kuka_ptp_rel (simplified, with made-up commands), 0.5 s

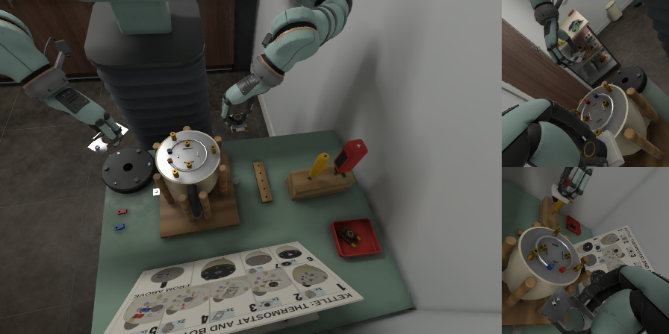R joints 61 56 -70 126 70 -65 56, 384 -73 266, 0 0 -100, 64 77 0, 33, tips 13 16 104, 18 61 105, 3 62 105. L joints 26 59 -24 118 110 -86 -5, 379 206 276, 1 0 -100, -26 96 0, 20, tips 14 -23 105, 17 -56 106, 3 -54 105. Torso joints 381. Base. Camera 740 130 693, -47 17 -87, 19 98 8

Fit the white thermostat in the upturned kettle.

R: PTP_REL {A1 0.02, A2 0.01, A3 0.01, A4 0.05, A5 0.00, A6 -0.04, A7 0.06}
R: GRIP(17.8)
L: PTP_REL {A1 8.74, A2 -5.38, A3 -6.75, A4 -8.41, A5 11.31, A6 -9.27, A7 -14.38}
L: GRIP(5.0)
L: SET_thumb({thumb_x -1.6, thumb_y 0.0, thumb_z 0.1})
